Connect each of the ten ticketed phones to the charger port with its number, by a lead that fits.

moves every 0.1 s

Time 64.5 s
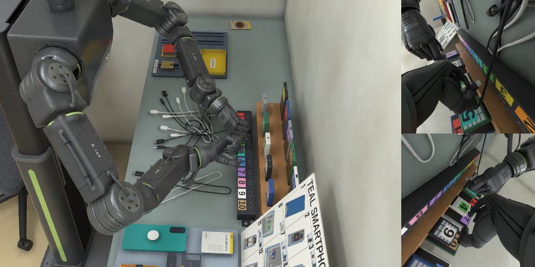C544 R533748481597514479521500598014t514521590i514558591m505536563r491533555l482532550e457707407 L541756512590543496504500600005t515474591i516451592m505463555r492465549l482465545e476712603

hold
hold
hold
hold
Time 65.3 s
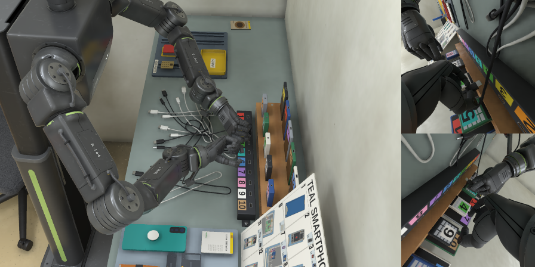C544 R533748481597514479521500598014t514521590i514558591m505536563r491533555l482532550e457707407 L541756512590542496504500600005t515474591i516451592m505463555r492465549l482465545e476712602

L501503499502500495500
L500504499502500494500
L501504499502500494500
L500505499501500495500
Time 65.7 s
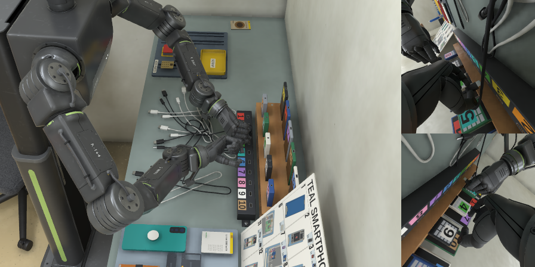C544 R533748481597514479521500598014t514521590i514558591m505536563r491533555l482532550e457707407 L542758512593537497504497600005t515474591i516451592m505463555r492465549l482465545e474715601

L500505500501500496500
L499506500
hold
hold
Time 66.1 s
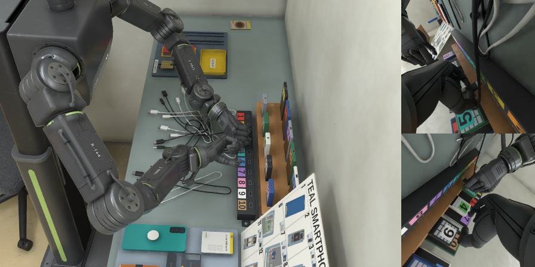C544 R533748481597514479521500598014t514521590i514558591m505536563r491533555l482532550e457707407 L542759512594534497504496600005t515474591i516451592m505463555r492465549l482465545e473717600

hold
hold
L500500500499499500500
L500501501498498500500
L500502501497498500500
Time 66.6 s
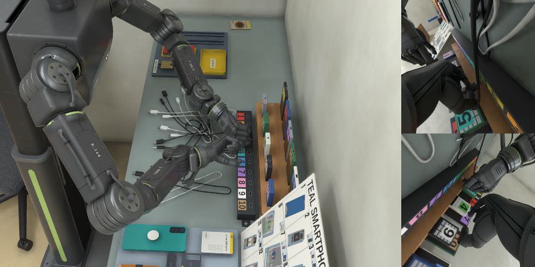C544 R533748481597514479521500598014t514521590i514558591m505536563r491533555l482532550e457707407 L542760512594535498503498600005t515474591i516451592m505463555r492465549l482465545e472718600

L499502501
L499502500
L499502500500500500500
L499502499
